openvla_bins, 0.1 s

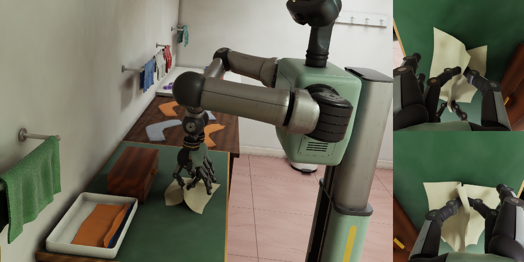R -13 174 1626, -9 94 32, 99 12 -6, 0, tips 0 0 143, 23 78 145, 0 18 145, -23 87 142. L -30 196 1460, -8 94 33, -99 -11 6, 0, tips 0 16 144, 23 -78 145, 0 -1 145, -23 -78 145. Base. Camera 733, 8 -94 -33

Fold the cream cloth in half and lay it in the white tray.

127 123 127 128 128 128 0 128 128 128 128 128 128 128 128 128 128 128 128 128 128 128 128 128 128 0 128 128 128 128 128 128 128 128 128 128 128 128 128 128 128
